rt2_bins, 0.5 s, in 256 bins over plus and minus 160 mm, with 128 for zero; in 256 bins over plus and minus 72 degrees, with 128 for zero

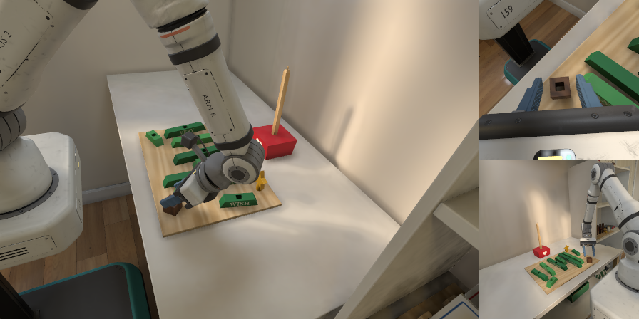R 368 -98 63, -49 51 -71, 72 70 0, 50. Base. Camera 276 -553 529, 39 69 -61, 90 -43 9

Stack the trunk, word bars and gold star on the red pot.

0 128 128 104 128 128 129 139 128 128 128
